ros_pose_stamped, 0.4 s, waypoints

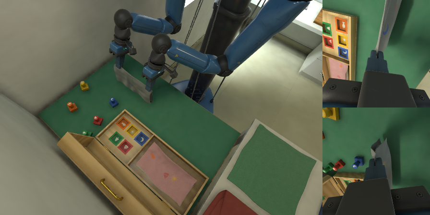R 416 -272 142, 30 -1 -95, -95 2 -30, 2. L 421 -73 142, 31 -1 -95, -95 3 -31, 3. Base. Camera 757 223 804, -39 -25 -89, -63 78 6
right_pose: {position: {x: 0.4161, y: -0.2723, z: 0.1420}, orientation: {x: -0.691, y: 0.707, z: -0.111, w: 0.105}}
right_gripper: {position: 0.0024}
left_pose: {position: {x: 0.4213, y: -0.0731, z: 0.1422}, orientation: {x: -0.689, y: 0.708, z: -0.113, w: 0.107}}
left_gripper: {position: 0.0026}
base: {forward: 0.0000, left: 0.0000, turn_left: 0.000}

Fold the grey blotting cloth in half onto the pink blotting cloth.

right_pose: {position: {x: 0.4396, y: -0.1769, z: 0.1552}, orientation: {x: -0.685, y: 0.703, z: -0.135, w: 0.132}}
right_gripper: {position: 0.0035}
left_pose: {position: {x: 0.4430, y: 0.0225, z: 0.1550}, orientation: {x: -0.686, y: 0.702, z: -0.137, w: 0.133}}
left_gripper: {position: 0.0037}
base: {forward: 0.0000, left: -0.0001, turn_left: 0.000}
